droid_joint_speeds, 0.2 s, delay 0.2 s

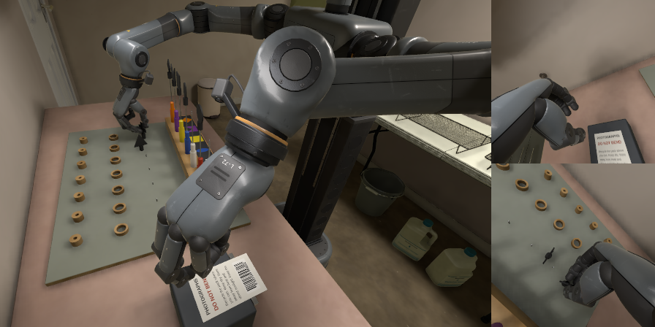R joints 69 61 -73 81 -97 68 -153, 582 -182 877, -40 -6 -91, 90 13 -41, 8, tips 17 32 123, 24 57 125, 6 57 125, -13 40 66. L joints 50 104 -52 117 69 -60 63, 571 435 1046, 0 0 -100, -92 -40 0, 34, tips 17 -22 123, 26 -73 125, 6 -72 124, -13 -40 66. Torso joints 630. Base. Camera 621 606 1315, -40 -69 -60, -90 43 10

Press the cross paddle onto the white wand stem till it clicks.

[0.00, 0.00, 0.00, 0.00, 0.00, 0.00, 0.00, 1.00, 0.002, 0.029, -0.012, -0.001, -0.016, -0.009, 0.000, -0.013, -0.009, 0.000, 0.000, 0.000, 0.00, 0.00, 0.00, 0.00, 0.00, 0.00, 0.00, 0.64, 0.000, 0.000, 0.000, 0.000, 0.000, 0.000, 0.000, 0.000, 0.000, 0.000, 0.000, 0.000, 0.000, 0.000, 0.000, 0.00]
